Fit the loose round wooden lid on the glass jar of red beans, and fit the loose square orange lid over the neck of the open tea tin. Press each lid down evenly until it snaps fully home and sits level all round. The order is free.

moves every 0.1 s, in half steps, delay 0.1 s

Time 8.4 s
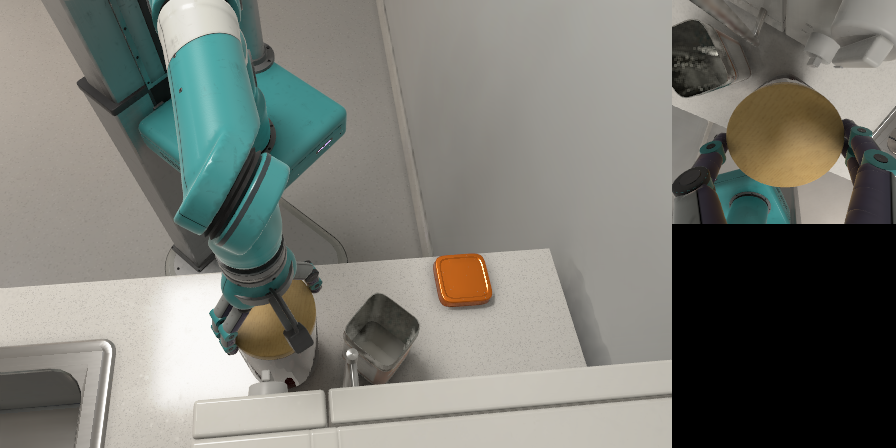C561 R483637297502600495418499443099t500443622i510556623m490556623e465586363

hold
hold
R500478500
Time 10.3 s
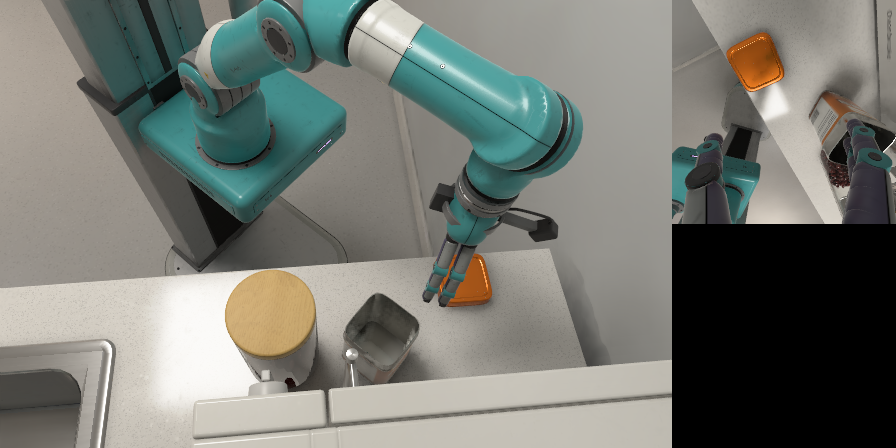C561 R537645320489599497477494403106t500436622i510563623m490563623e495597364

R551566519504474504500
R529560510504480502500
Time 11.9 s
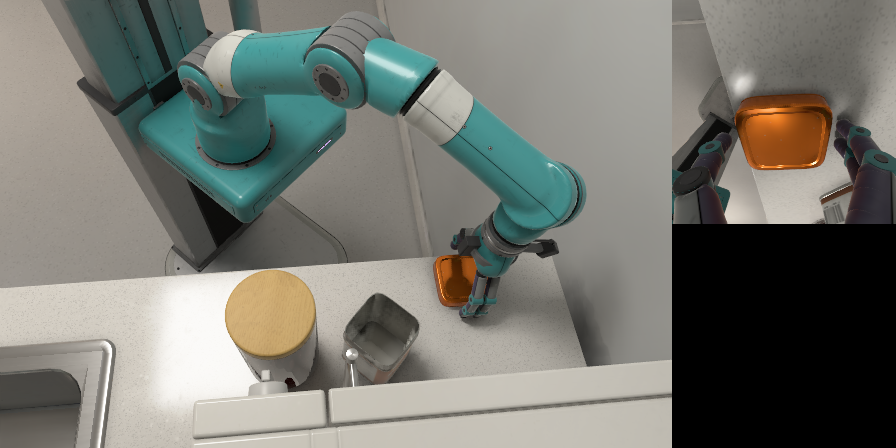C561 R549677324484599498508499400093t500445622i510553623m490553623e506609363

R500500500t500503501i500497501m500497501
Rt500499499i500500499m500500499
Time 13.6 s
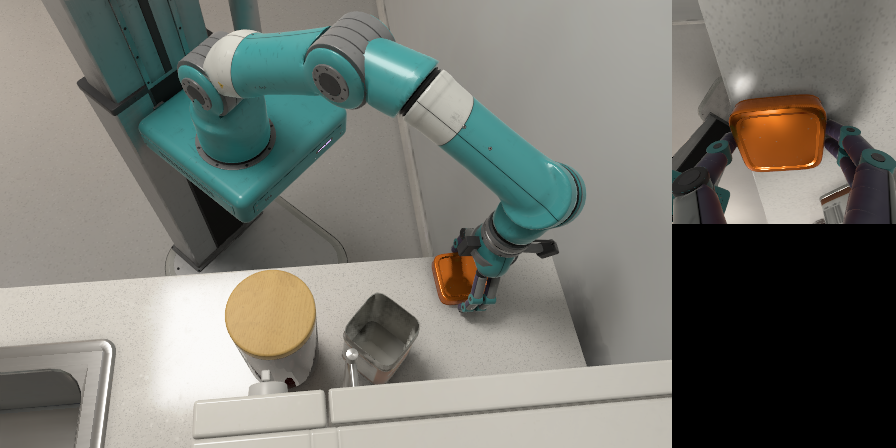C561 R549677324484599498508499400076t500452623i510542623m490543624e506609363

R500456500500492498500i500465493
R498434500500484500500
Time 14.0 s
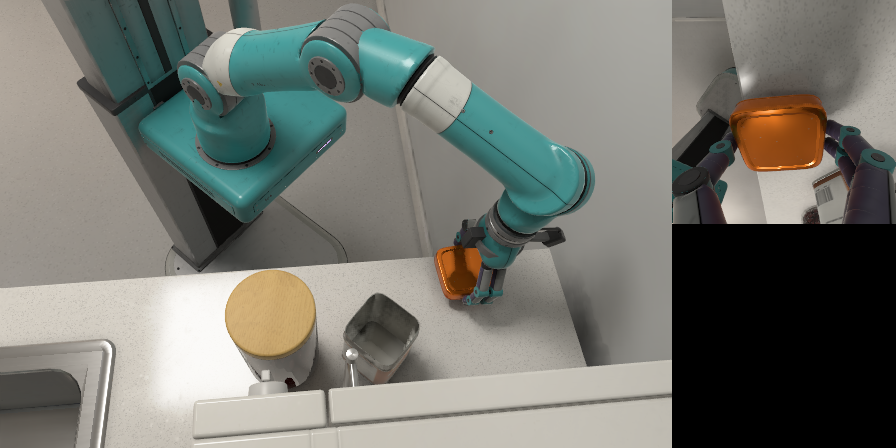C561 R549668324485599497515499401075t500452622i510541623m490542624e504606364

R489404491502466500500
R468416476502464500500
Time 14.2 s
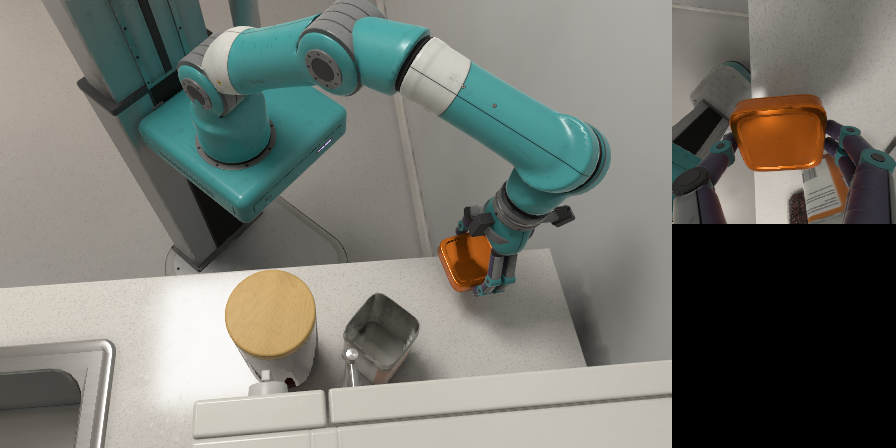C561 R549658324485599495526499404075t500452622i510541623m490542624e504605365

R445436458500464500500
R427460447500464500500
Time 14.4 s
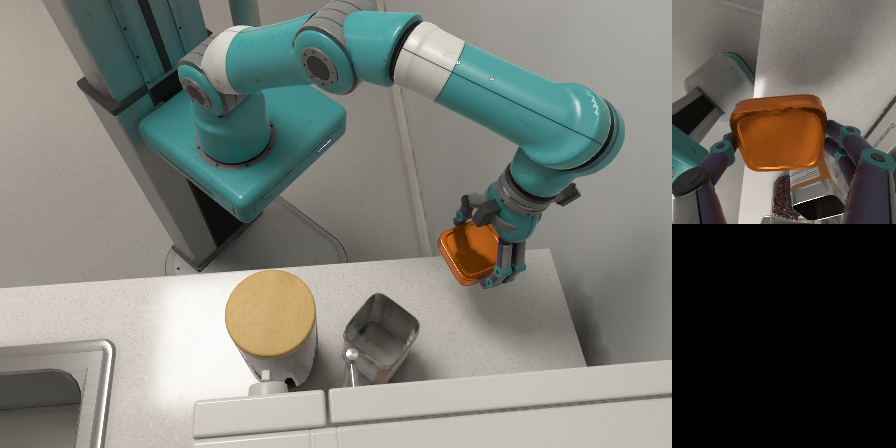C561 R546648321486599494539500408075t500452622i510541623m490542624e502604364

R420484441500466502500
R422498439500468502500
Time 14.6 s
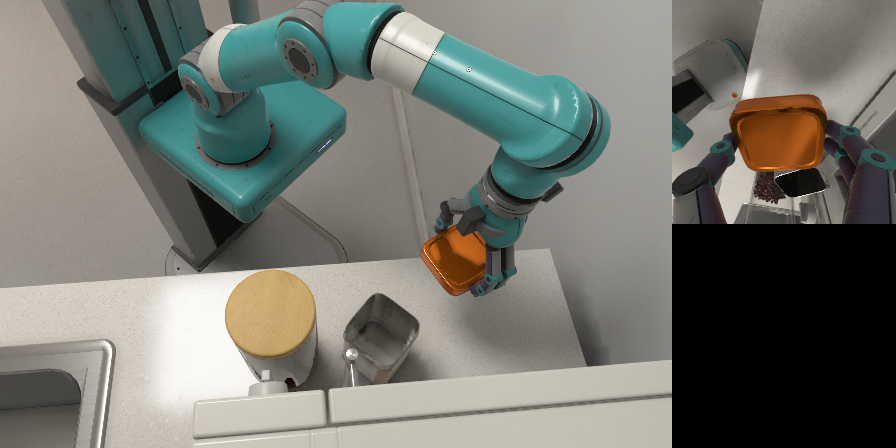C561 R539644316488599492551499414075t500452622i510541623m490542624e497600362

R428506443498468502500
R435508452498472502500
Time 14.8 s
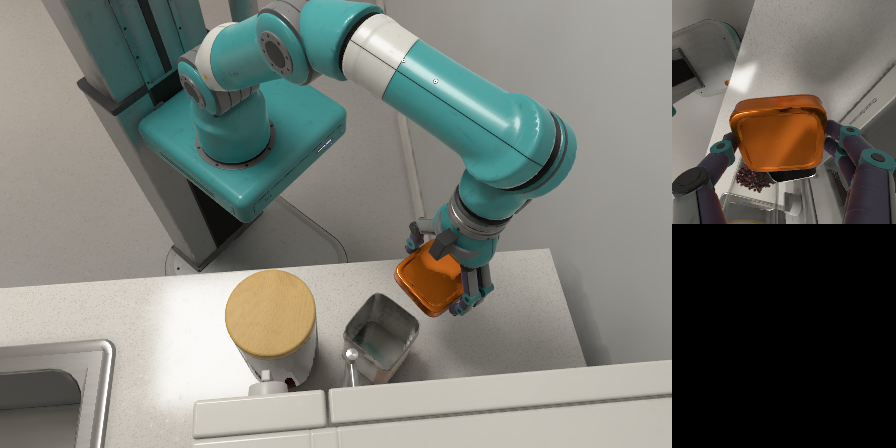C561 R530643309488599491561500421075t500452622i510541623m490542624e492597361

R445506458498476502500
R456504467498482502500
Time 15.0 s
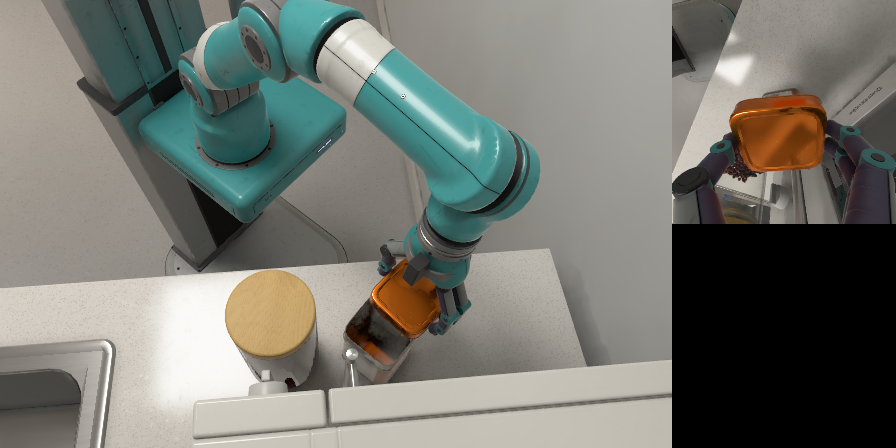C561 R523644303489599489569500428075t500452622i510541623m490542624e488595360

R466502476500486502500
R481502487500492500500
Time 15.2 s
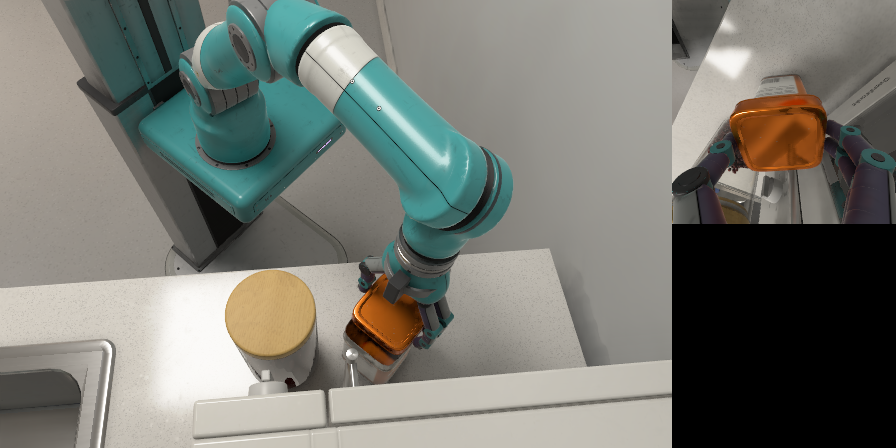C561 R518645299489599488575500433075t500452622i510541623m490542624e485595359

hold
hold
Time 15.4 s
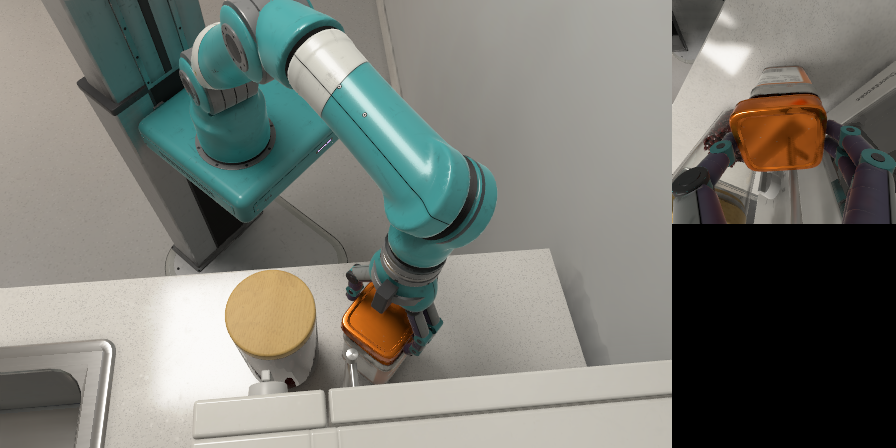C561 R516645297490599488577500436075t500452622i510541623m490542624e484594358

hold
R502508498498504502500
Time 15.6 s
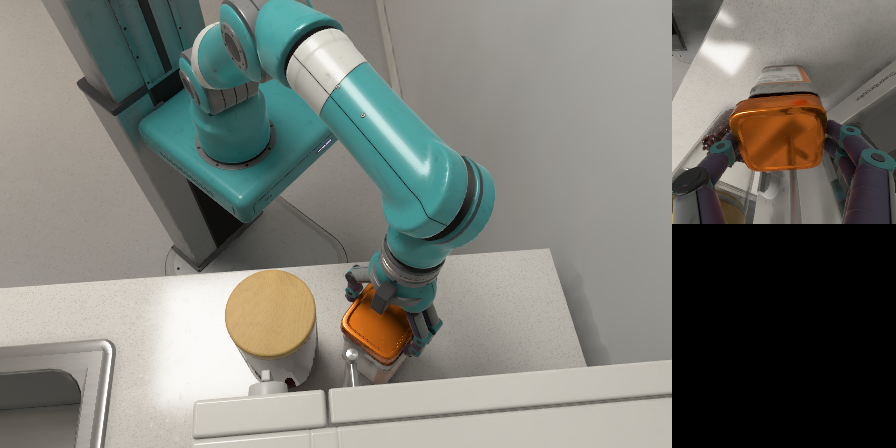C561 R516645297490599487577500436075t500452622i510541623m490542624e484594358

R506516496498508502500
R506516496
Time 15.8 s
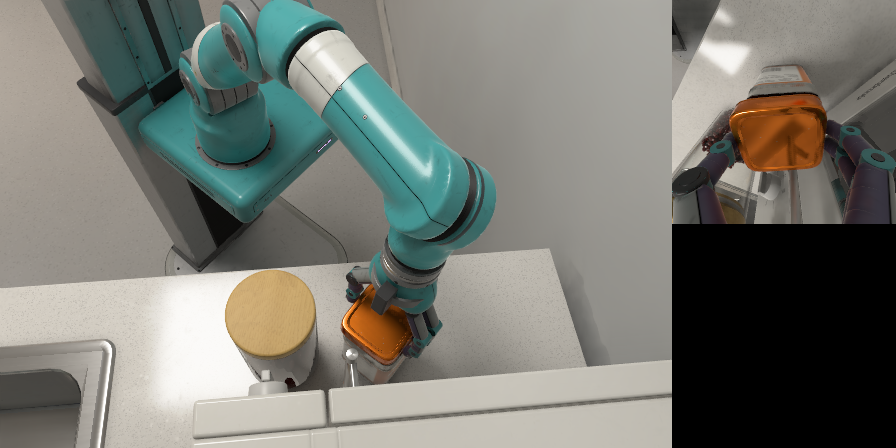C561 R516646297489598487576500435075t500452622i510541623m490542624e484594358

R502512498
R498512500
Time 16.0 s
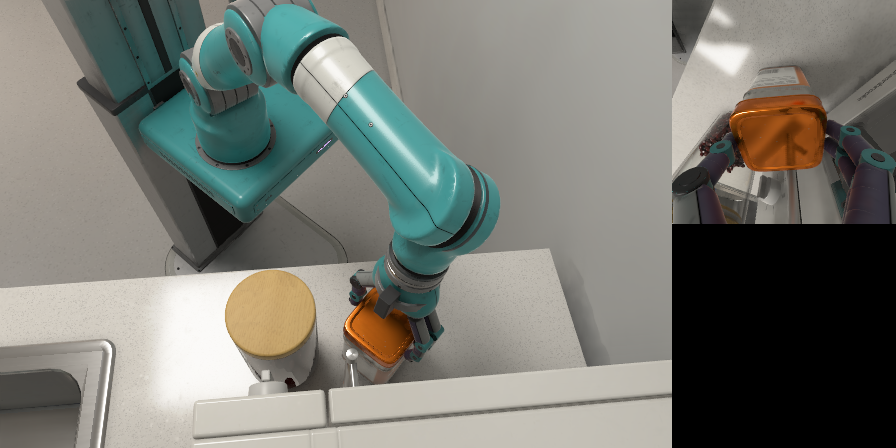C561 R517648297488598487575500433075t500452622i510541623m490542624e485595358

R500512500
R500508500500502500500
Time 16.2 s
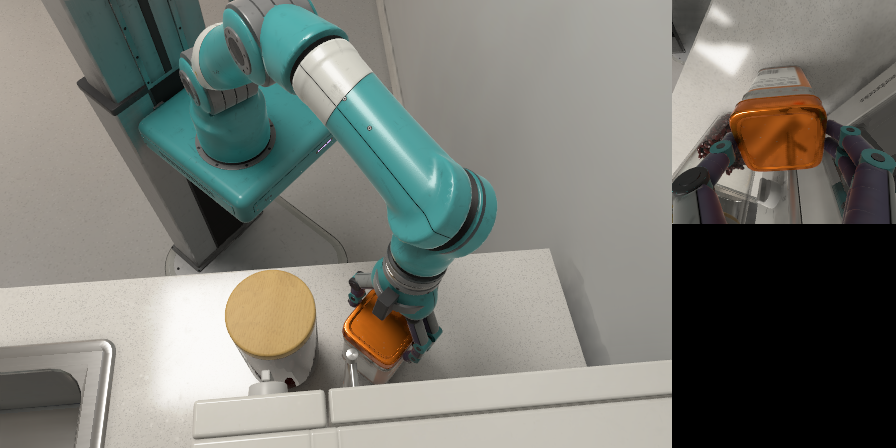C561 R516649297489598487575500434075t500452622i510541623m490542624e485595358

hold
hold
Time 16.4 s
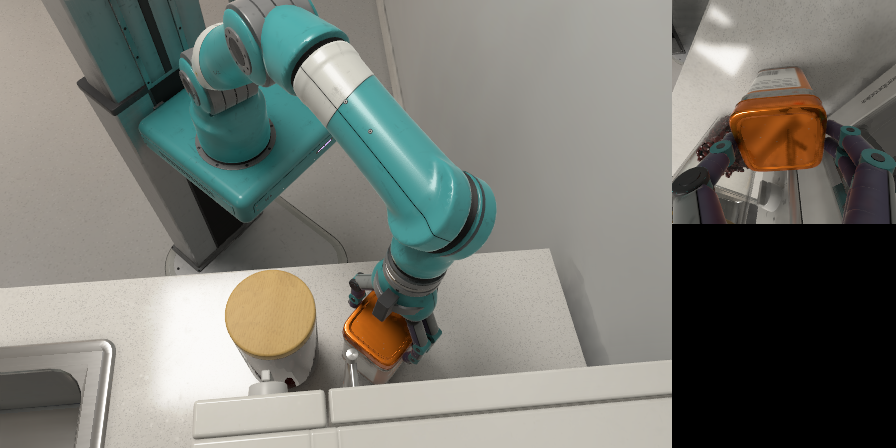C561 R516650297488598487574500433075t500452622i510541623m490542624e485595358

hold
R500508500
R500514500
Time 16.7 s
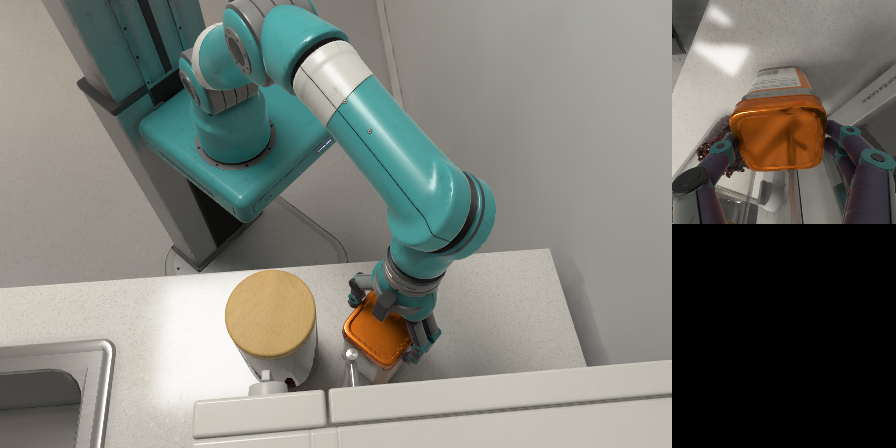C561 R516650297488598487574500433075t500452622i510541623m490542624e485595358

R500516500
R500516500
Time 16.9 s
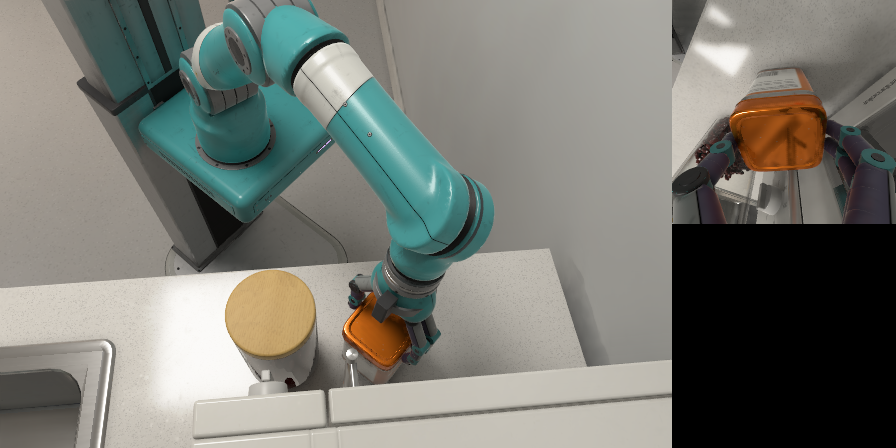C561 R516651297488598487574500433075t500452622i510541623m490542624e485595358

R498520498
R498526498
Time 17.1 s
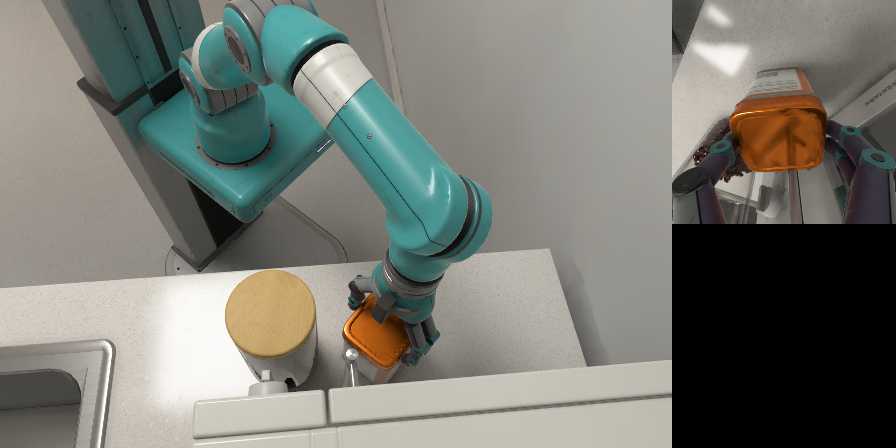C561 R516652297489598486574499433075t500452622i510541623m490543624e485595358

R498524498t500535495i500469495
hold
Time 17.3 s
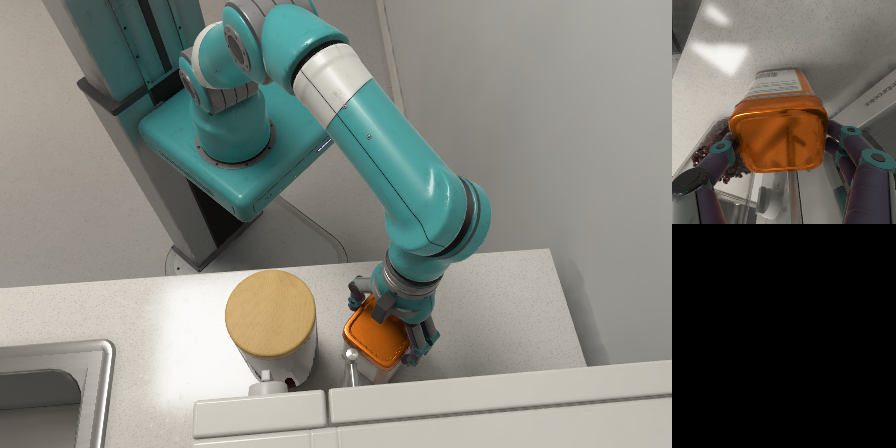C561 R516653297489598486574499433075t500453622i510542623m490543624e485595358

R500522498502500502500
hold
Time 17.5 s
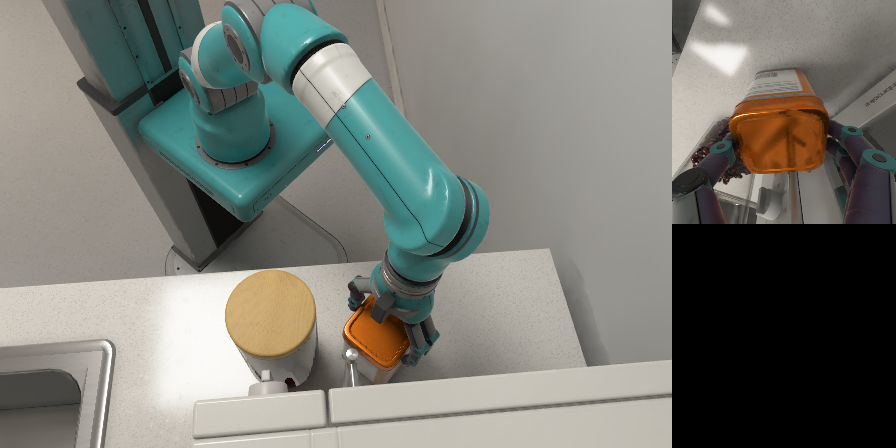C561 R516653297489598486574499433075t500453622i510542622m490543624e485595358

hold
R500512498t500526499i500476498m500483500
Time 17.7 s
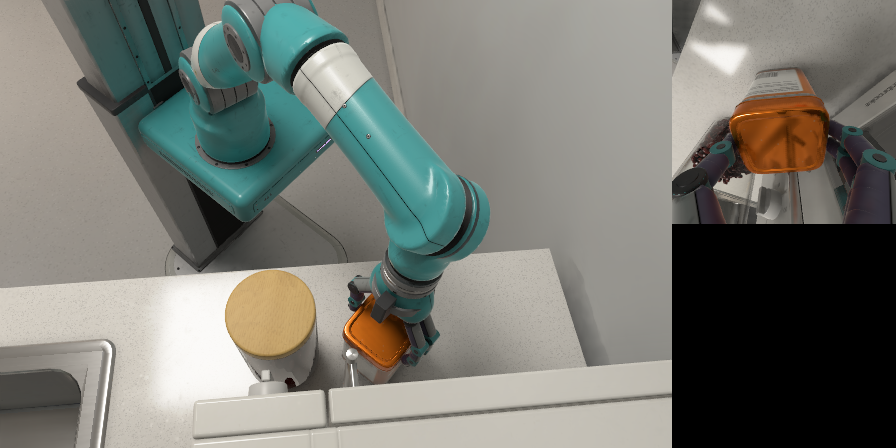C561 R516653297489598485574499433075t500453622i510542622m490543624e485595358

R500502500t500509501i500492501m500494501
R500502500t500499500i500501500m500501500
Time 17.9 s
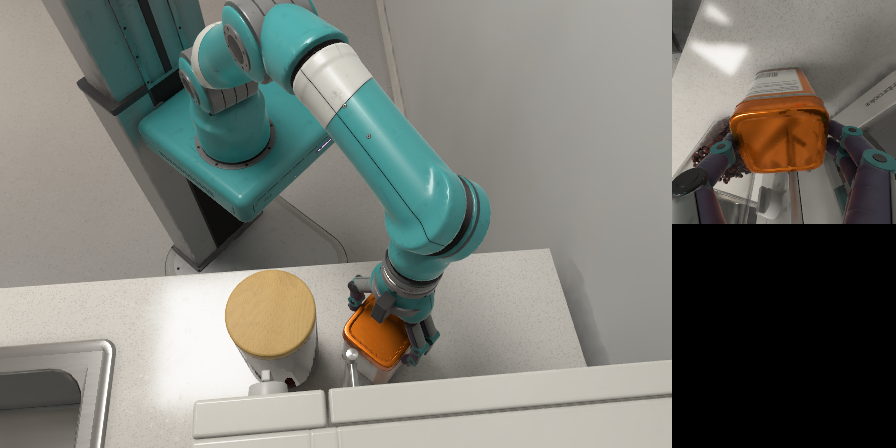C561 R516653297489598486574499433075t500453622i510542622m490543624e485595358

Rt500498500i500502500m500502500
Rt500497500i500503500m500503500
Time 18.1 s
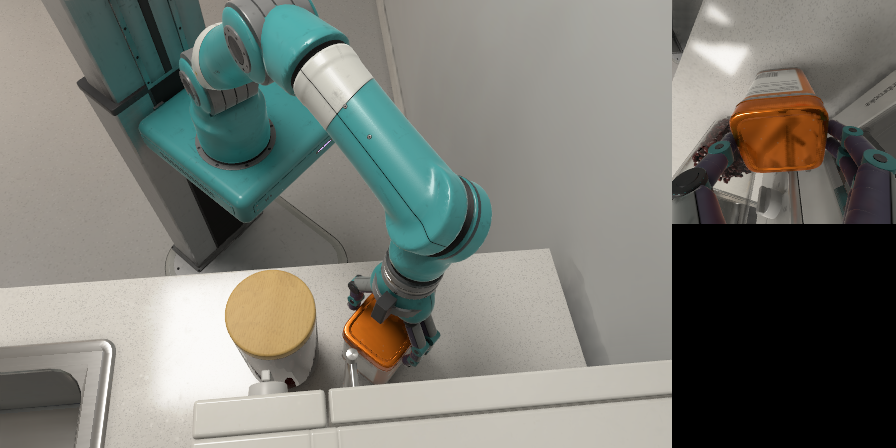C561 R516652297488598486574499433079t500451622i510544623m490545624e484595358

R500500500t500496499i500503500m500504500
R500484500t500493500i500508501m500509500
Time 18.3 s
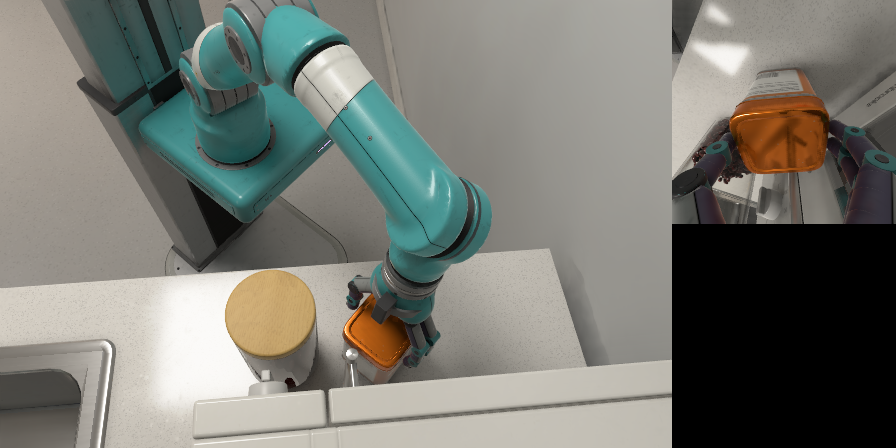C561 R516653297488598487574500433082t500450622i510545623m490546624e485595358

R498468504t500496500m500506499
R491458513t500499501i500505500m500502499
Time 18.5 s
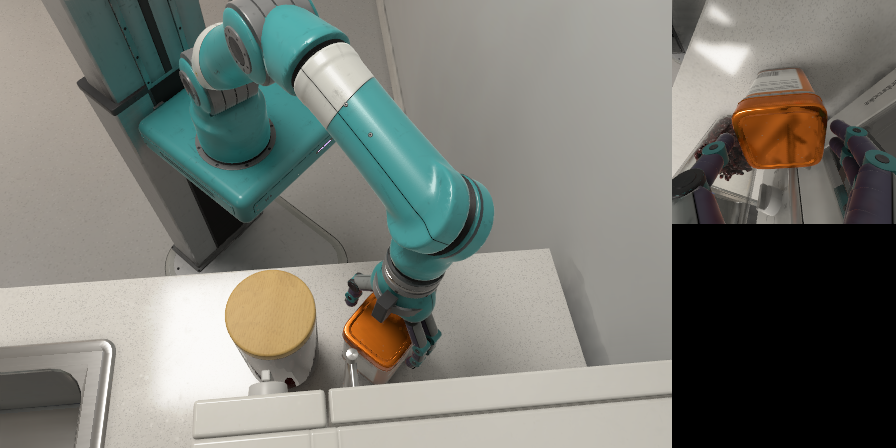C561 R516650297488598487574500433090t500446621i510550623m490551624e485595358

R484454527i500501500m500500499
R475452540
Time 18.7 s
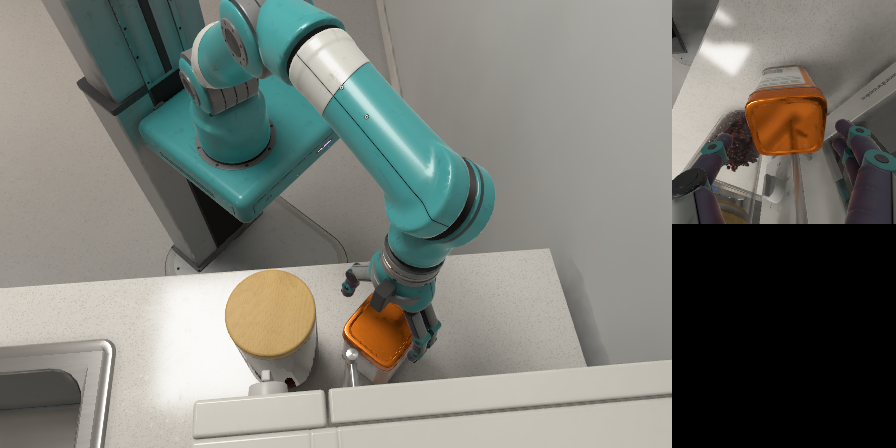C561 R515646299488598486574500433092t500445622i510553623m490552624e484594359

R471454546t500501500
R473462542
